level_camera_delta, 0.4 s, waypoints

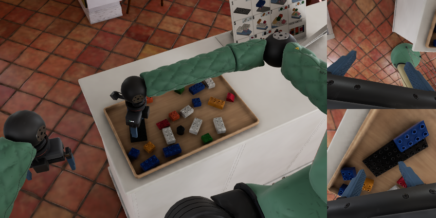R -88 973 655, -1 100 0, 22 0 98, 75. L -309 803 387, 0 100 0, 97 0 26, 110. Base. Camera 1033, 1 80 60, 100 -1 0

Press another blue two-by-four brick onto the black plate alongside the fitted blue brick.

R537501396499551500500 L500500500500500500500 B500500500
